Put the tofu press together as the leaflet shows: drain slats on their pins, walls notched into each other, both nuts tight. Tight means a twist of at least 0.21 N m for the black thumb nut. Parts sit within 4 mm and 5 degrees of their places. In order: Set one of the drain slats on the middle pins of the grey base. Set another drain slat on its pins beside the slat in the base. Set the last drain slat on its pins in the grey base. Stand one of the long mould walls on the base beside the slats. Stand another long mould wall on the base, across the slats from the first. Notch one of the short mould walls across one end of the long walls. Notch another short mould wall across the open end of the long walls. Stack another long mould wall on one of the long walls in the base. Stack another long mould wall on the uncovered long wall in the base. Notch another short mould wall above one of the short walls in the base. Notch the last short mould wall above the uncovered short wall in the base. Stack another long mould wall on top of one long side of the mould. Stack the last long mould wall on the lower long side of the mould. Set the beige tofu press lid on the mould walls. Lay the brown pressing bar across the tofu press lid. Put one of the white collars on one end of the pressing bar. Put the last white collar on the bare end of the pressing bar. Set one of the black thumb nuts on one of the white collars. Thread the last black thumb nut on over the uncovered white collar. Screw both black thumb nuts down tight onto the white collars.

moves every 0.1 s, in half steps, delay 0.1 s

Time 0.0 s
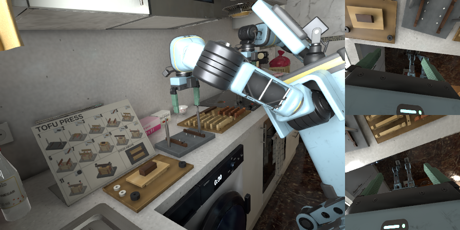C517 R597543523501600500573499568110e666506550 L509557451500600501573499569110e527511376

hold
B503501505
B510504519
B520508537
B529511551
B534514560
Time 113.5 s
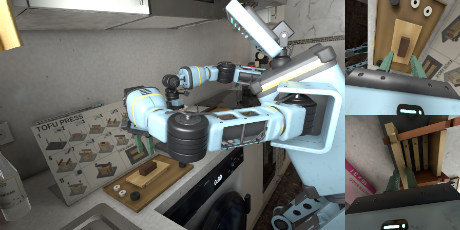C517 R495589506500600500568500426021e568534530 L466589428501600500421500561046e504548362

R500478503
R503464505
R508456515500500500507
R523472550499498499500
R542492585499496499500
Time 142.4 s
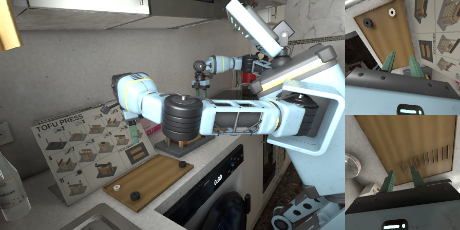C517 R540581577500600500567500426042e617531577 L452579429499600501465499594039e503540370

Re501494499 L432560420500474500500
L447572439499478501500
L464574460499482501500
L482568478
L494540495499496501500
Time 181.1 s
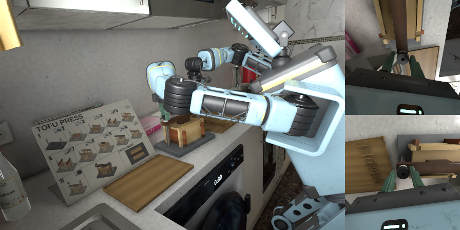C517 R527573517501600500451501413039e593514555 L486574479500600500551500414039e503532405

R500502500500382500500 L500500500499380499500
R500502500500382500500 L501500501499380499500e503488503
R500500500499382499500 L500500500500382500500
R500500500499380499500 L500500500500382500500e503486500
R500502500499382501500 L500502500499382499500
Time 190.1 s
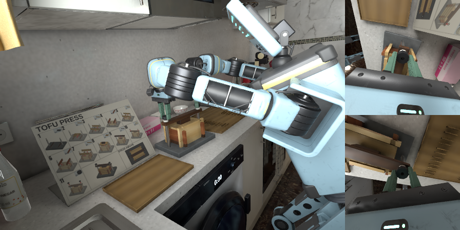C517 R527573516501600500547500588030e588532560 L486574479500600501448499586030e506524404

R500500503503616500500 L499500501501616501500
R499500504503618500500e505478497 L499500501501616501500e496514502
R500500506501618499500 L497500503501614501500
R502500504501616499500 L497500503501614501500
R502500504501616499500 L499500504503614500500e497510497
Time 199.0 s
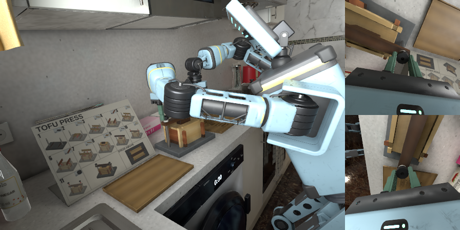C517 R527573517501600500405501531030e595507550 L485574479500600500432500427031e502535405

hold
hold
L501500501501522499500
L501500501501542499500
L501500501500536500500
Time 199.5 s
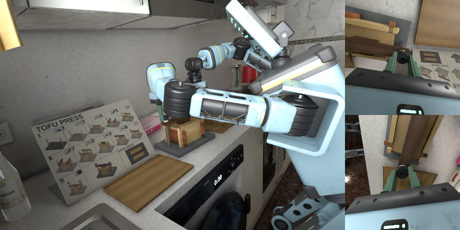C517 R527573517501600500405501531030e595507550 L485574479500600500421500438030e502535405

hold
hold
L500500500500526500500
L500500500501544501500
L500500500501534501500
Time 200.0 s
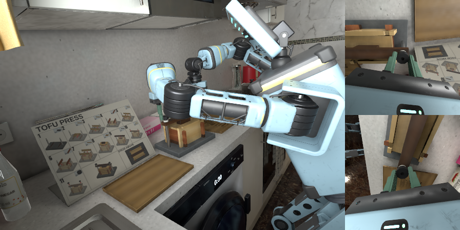C517 R527573517501600500405501531030e595507550 L485574479500600500408500461031e502536405

L501500499500514500500
hold
hold
L500500500500502500510
L500500500500502500508
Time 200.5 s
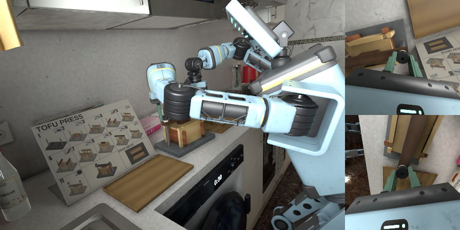C517 R527573517501600500405501531030e595507550 L485574479500600500405500470031e502537405

hold
hold
L501500499500474500500e501492496
L501500499499426499500
L500500500500394500500
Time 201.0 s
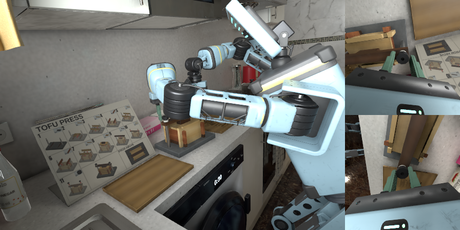C517 R527573517501600500405501531030e595507550 L486574479500600500410500457039e502536405

L501502501500384500500e500492500
L500500500500384500500
L500498500500382500500
L500498500499382499500e501492499
L500500500499382499500
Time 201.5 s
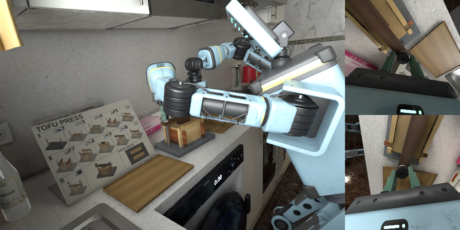C517 R527573517501600500405501531030e595507550 L486574479500600500495500400039e502535405

Re501498499 L500500500500382500500e503488497
L501502501500382500500
L500498500499382499500
L500498500499382499500e503490500
L501500499497382500500
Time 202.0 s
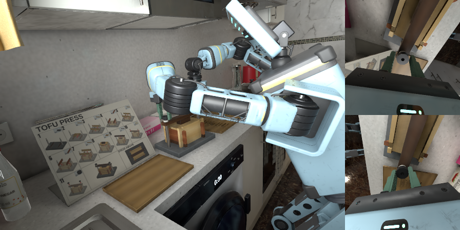C517 R527573517501600500405501531030e595507550 L485574479501600501587499450039e503533405

L501498499499384501500e503488497
L501498501500384500500
L500500500500382500500e504484498
L500502500499384499500
L500498500500382500500
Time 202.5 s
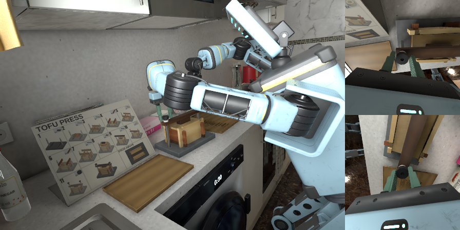C517 R527573517501600500405501531030e595507550 L485574479500600500578499563039e504529404

L501498501500382500500e504486498
L500500500500382500500
L500500500500384500500e506482500
L501500499499384499500
L501498501500382500500
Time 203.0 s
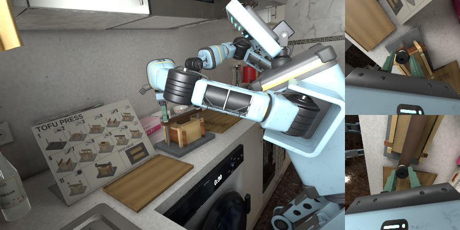C517 R527573517501600500405501531030e595507550 L485574479500600501491499600039e505526404

L500500500500382500500e506484500
L500500500500384500500
L501500501500382500500
L500500500499408499461e507486504
L500498500500456500500
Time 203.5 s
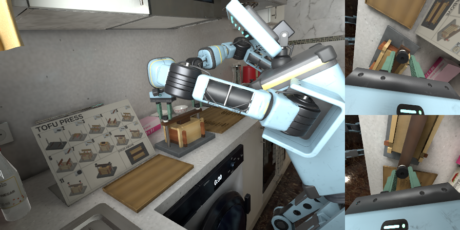C517 R527573517501600500405501531030e595507550 L486574479500600500406500534037e507521404

L500500500500488500500
hold
L500498500500526500500
L500498500501570501500
L500500500501602501500e493514499
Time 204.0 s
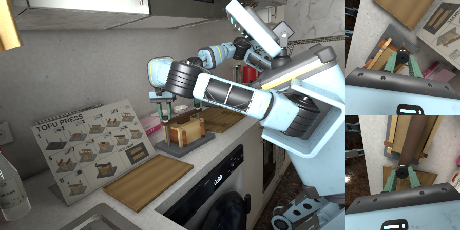C517 R527573517501600500405501531030e595507550 L486574479500600500413500549032e506522404

L499500499501614501500
L497500500500616500500
L499500501500614500500e497510500
L500500503501618501500
L499500501501618501500
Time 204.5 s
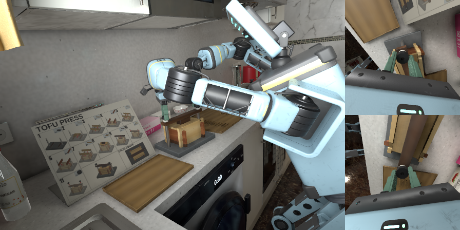C517 R527573517501600500405501531030e595507550 L486574479501600500489500599031e505525404

L500500503501616501500e496514499
L500500503503616500500
L501500501501616499500
L500500503501614501500e497510500
L501500501501614501500
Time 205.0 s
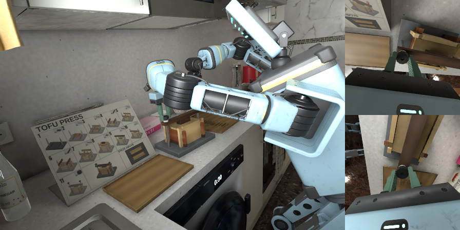C517 R527573517501600500405501531030e595507550 L485574479501600500581499558030e504529404

R501498501 L501500501503616500500e497508500
L501502501501616499500
L501502501501616499500
L500500500501614499500e497510503
L500500500500614500500
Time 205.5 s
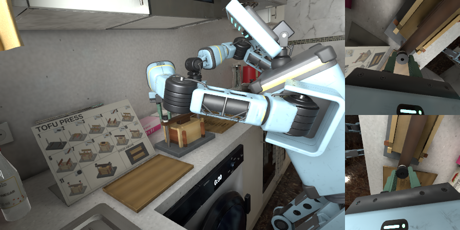C517 R527573517501600500405501531030e595507550 L486574479501600501591499458031e503532404

L500500500500614500500e499506504
L500502500500614500500
L499500499501614501500e499506499
L500500500501616501500
L499500501500616500500
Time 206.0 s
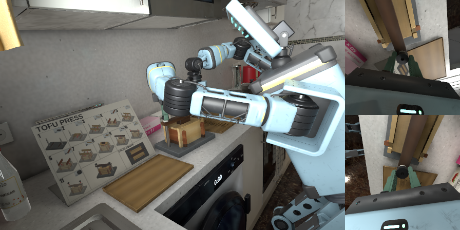C517 R527573517501600500405501531030e595507550 L486574479500600500508500400031e503534405

L500500500500614500500e499502501
L501500501500588500500
L501500501500546500500
hold
hold
